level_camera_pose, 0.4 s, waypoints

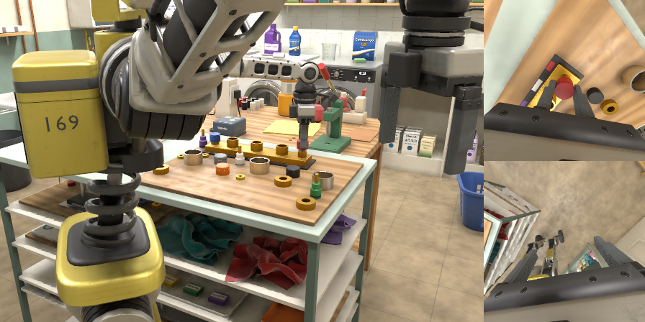R 213 168 511, 0 100 0, 33 0 -95, 110. L 181 398 1261, 0 100 0, -3 0 -100, 34. Base. Camera 482, 0 34 94, 100 0 0
R553542378500600500533500405110 L545599565500600500497500400034 B500500500

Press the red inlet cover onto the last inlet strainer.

L545604565500600500498500400024
